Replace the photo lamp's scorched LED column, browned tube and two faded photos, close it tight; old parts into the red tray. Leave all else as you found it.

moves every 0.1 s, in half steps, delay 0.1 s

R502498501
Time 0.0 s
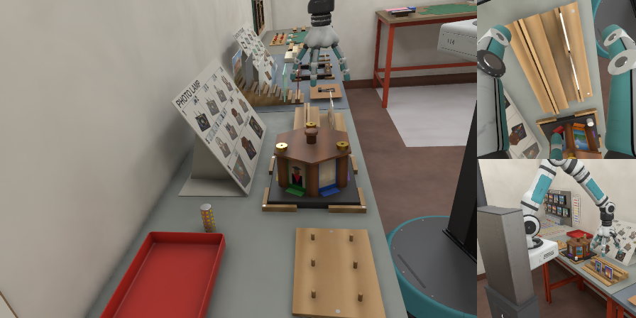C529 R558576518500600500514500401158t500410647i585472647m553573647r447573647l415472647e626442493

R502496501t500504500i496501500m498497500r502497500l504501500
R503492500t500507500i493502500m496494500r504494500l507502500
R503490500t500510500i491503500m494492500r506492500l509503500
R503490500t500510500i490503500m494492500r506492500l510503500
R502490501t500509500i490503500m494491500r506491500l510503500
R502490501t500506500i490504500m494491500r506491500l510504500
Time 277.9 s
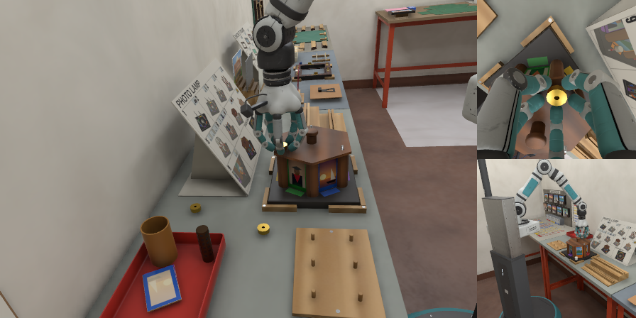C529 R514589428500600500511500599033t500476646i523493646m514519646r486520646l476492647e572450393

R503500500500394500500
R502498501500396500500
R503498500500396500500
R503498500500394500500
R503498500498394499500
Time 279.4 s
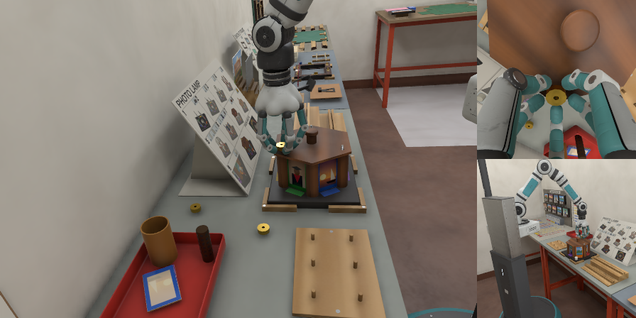C529 R514589428501600500473500404033t500476646i523493646m514519646r486520646l476493647e572450393

R503498500499394502500
R503498500499394502500t500502500i497500500m498498500r502498500l504501500
R503498500500394500500t500506500i494501500m496495500r504495500l507502500
R503498500500414500500t500509500i491502500m494492500r506492500l507502500
R500498500500456500500t500504500i496501500m497496500r503496500
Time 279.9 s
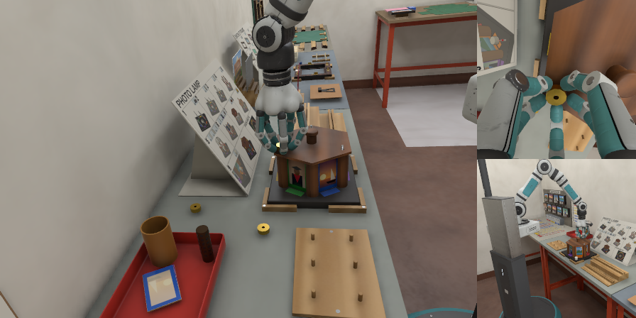C529 R514589428501600500565500424026t500479646i520493646m512517647r488517647l480494647e572450393

Rt500499500i501500500m500499500r503495500l500500499
R503500500t500504497i493501496m496494496r504494496l508503496
Rt500510495i486504492m492488492r508489492l514505492
R502498501500520500500
R502498501500562500500
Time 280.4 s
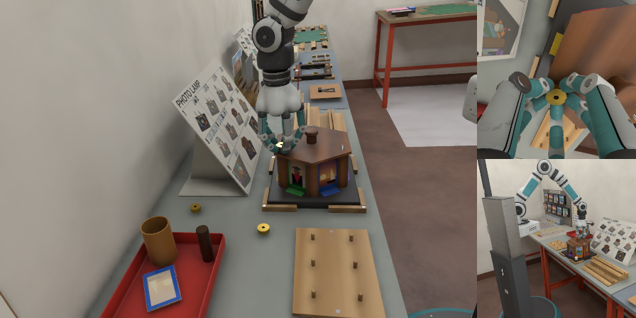C529 R514589428501600500572499430020t500481646i518495646m511514646r490514647l482494647e572450393

R503498500502594501500m492490493l514503493
R503498500502604501500i486503493m491489493r508489493l515503493
R503498500500606500500t500511494i484504491m489487491r509487491l517504491
R503498500500606500500t500512493i482504490m488486490r510486490l519504490
R503498500500606500500t500513493r510485490l519504489
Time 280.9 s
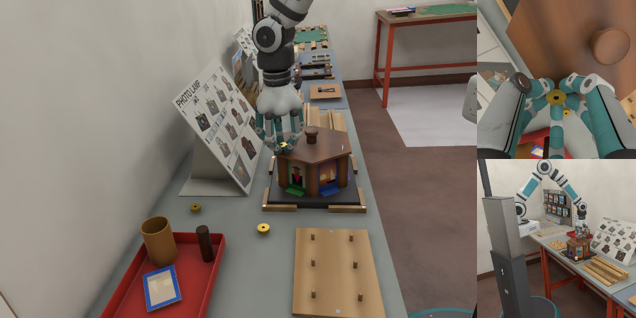C529 R514589428500600500492500400020t500482646i518495646m511514646r490514646l482495647e572450393

R503498500500606500500
R503498500500606500500r511486490
R503498500500604500500
R503498500500604500500
R503498500500606500500
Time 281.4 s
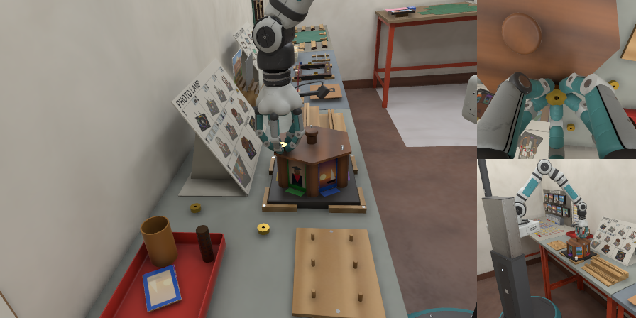C529 R514589428500600500412500452020t500482646i518495646m511514646r490514646l482495647e572450393

R503498500500606500500
R503498500500606500500
R503498500500606500500
R503498500500606500500
R503498500500606500500
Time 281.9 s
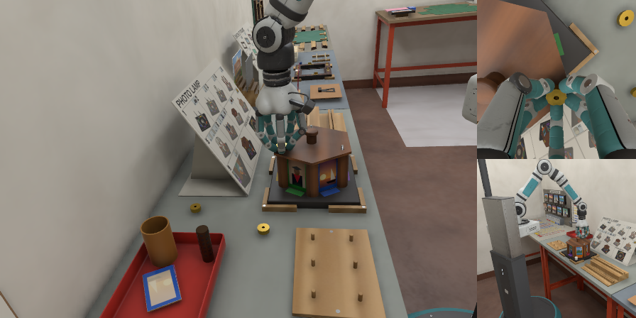C529 R514589428500600500412500548020t500482646i518495646m511514646r490514646l482495647e572450393

R504498498500606500500
R504498498500606500500
R501498498500604500500
R501498498500604500500l519503490
R501498498500606500500
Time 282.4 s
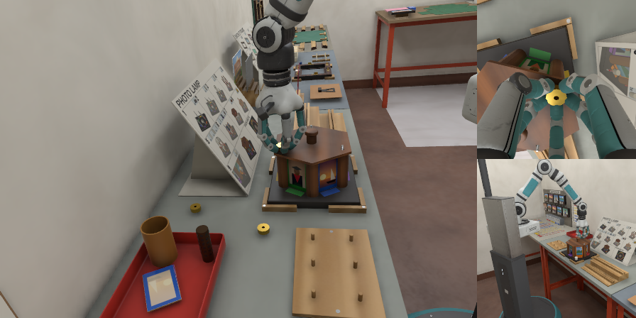C529 R514589428500600500492500600020t500482646i518495646m511514646r490514646l482495647e572450393

R501498498500606500500
R501498498500606500500
R501498498502606501500
R501498498502606501500t500508496i488502494m492491494r507490494l513502494
R501498498500606500500t500502499i497500499m498498499r502498499l503501499
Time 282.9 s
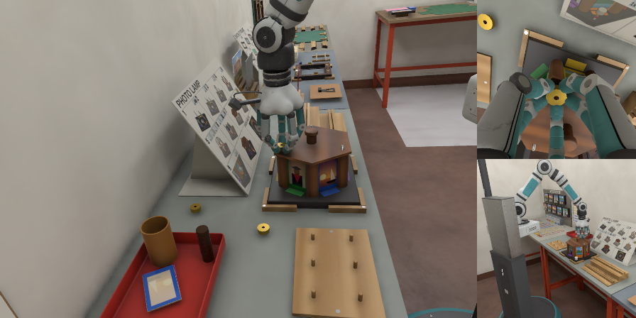C529 R514589428500600500579500561020t500482646i518495646m511514646r490514646l482494647e572450393

R501498498500606500500t500499500i501500500m500501500r500501500l499500500
R501498498500606500500
R503498500500590500500t500499499m500500499r499500499l499499499
R503498500500516500500i500500499m500500499r499500499
R503498500500438500500t500496500i503499500m501503500r497502500l497498500
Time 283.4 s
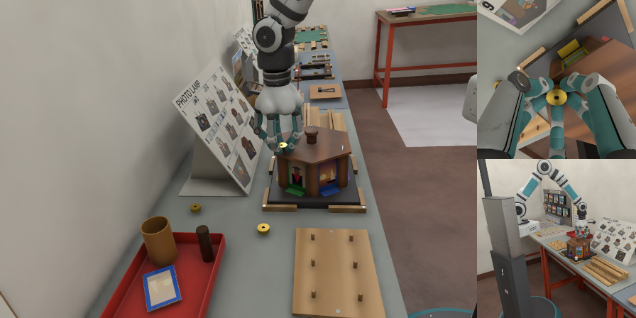C529 R514589428500600500598500479024t500480646i519494646m513516647r489516646l480494647e572450393

R501498498500402500500t500496500i504498500m502504500r498503500
R501498498500396500500t500497500m501503500
R503498500500394500500m501502500r499502500l498499500
R502498501500394500500t500500501r499501500l499500500
R502498501499394502500
